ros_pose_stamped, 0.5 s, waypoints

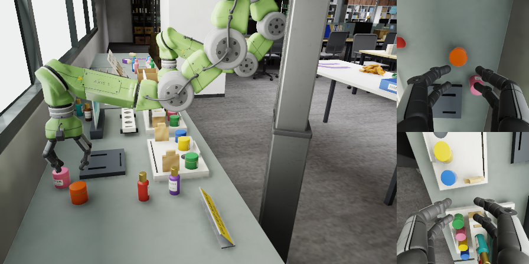R 354 -109 169, 0 0 -100, 94 35 0, 40, tips 18 -28 146, 18 28 146, -18 28 146, -18 -28 146. L 493 351 110, -1 0 -100, 87 48 -1, 45, tips 18 31 146, 18 -30 146, -18 -31 147, -18 31 146. Base. Camera -35 974 536, 22 -89 -39, -97 -25 3
right_pose: {position: {x: 0.3536, y: -0.1087, z: 0.1690}, orientation: {x: 0.572, y: 0.820, z: 0.001, w: 0.000}}
right_gripper: {position: 0.0404}
right_thumb: {thumb_x: 0.0181, thumb_y: -0.0280, thumb_z: 0.1461}
right_index: {index_x: 0.0184, index_y: 0.0284, index_z: 0.1460}
right_middle: {middle_x: -0.0184, middle_y: 0.0282, middle_z: 0.1465}
right_ring: {ring_x: -0.0184, ring_y: -0.0280, ring_z: 0.1463}
left_pose: {position: {x: 0.4929, y: 0.3505, z: 0.1099}, orientation: {x: -0.508, y: -0.862, z: 0.001, w: 0.006}}
left_gripper: {position: 0.0452}
left_thumb: {thumb_x: 0.0183, thumb_y: 0.0308, thumb_z: 0.1464}
left_index: {index_x: 0.0184, index_y: -0.0304, index_z: 0.1460}
left_middle: {middle_x: -0.0184, middle_y: -0.0310, middle_z: 0.1466}
left_ring: {ring_x: -0.0184, ring_y: 0.0305, ring_z: 0.1465}
base: {forward: 0.0000, left: 0.0000, turn_left: 0.000}

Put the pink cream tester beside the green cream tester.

right_pose: {position: {x: 0.3535, y: -0.1088, z: 0.1689}, orientation: {x: 0.572, y: 0.820, z: 0.001, w: 0.000}}
right_gripper: {position: 0.0406}
right_index: {index_x: 0.0184, index_y: 0.0281, index_z: 0.1459}
right_middle: {middle_x: -0.0184, middle_y: 0.0280, middle_z: 0.1465}
right_ring: {ring_x: -0.0184, ring_y: -0.0282, ring_z: 0.1463}
left_pose: {position: {x: 0.5687, y: 0.3121, z: 0.0862}, orientation: {x: -0.497, y: -0.868, z: -0.001, w: 0.001}}
left_gripper: {position: 0.0453}
left_thumb: {thumb_x: 0.0184, thumb_y: 0.0309, thumb_z: 0.1463}
left_index: {index_x: 0.0184, index_y: -0.0306, index_z: 0.1460}
left_middle: {middle_x: -0.0184, middle_y: -0.0312, middle_z: 0.1466}
left_ring: {ring_x: -0.0184, ring_y: 0.0307, ring_z: 0.1465}
base: {forward: 0.0000, left: 0.0001, turn_left: 0.000}
